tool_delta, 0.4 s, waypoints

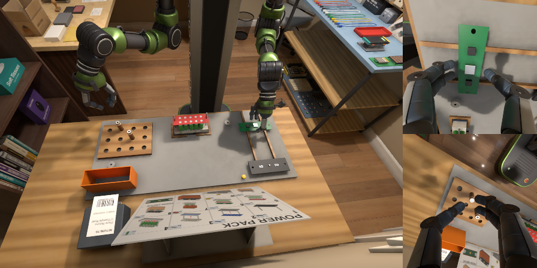R -347 526 468, 0 100 0, 77 0 64, 18, tips 0 -18 146, 12 17 146, -12 17 147. L 267 644 481, 0 100 1, 11 1 -99, 52, tips 0 35 145, 12 -34 146, -12 -34 146. Base. Camera 688, 3 84 55, 100 -3 0

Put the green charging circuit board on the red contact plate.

R500500500500500500501t500501500i500499500m500500501 L500500514500500500501t500501500i500500500m500501500 B500500500
